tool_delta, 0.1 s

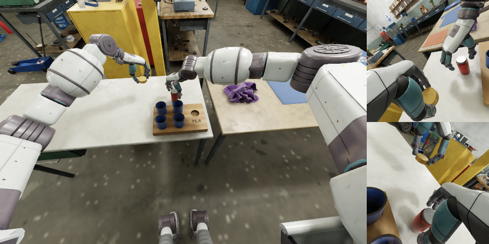R -58 565 607, 1 100 1, -66 0 75, 78, tips 21 9 153, 30 107 154, 6 107 154. L -256 483 646, 0 100 0, -68 0 -74, 43, tips 21 -24 153, 30 -89 154, 6 -85 155. Base. Camera 1445, 0 84 55, 100 0 0

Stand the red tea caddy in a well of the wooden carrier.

R501499503500500500501t500500500i500500500m500500500 L500500500500500500485t500483497i500510498m500507498 B500500500
